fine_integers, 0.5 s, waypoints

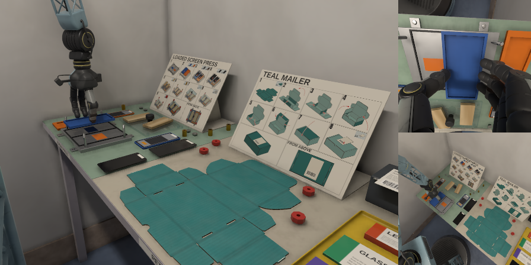R 565 -282 80, -1 0 -100, 93 36 0, 60, tips 0 -43 176, 30 40 178, 0 40 178, -30 40 178. Base. Camera -603 -370 435, 89 -28 -37, -29 -96 1
56475,-28183,8029,-17803,-25804,9,5996,0,-4293,17577,3034,4029,17785,0,4033,17787,-3034,4036,17789,0,0,0

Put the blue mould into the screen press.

57204,-27980,5837,-17836,-25874,52,4503,0,-3438,17366,3034,3544,17713,0,3539,17712,-3034,3495,17697,13,0,1
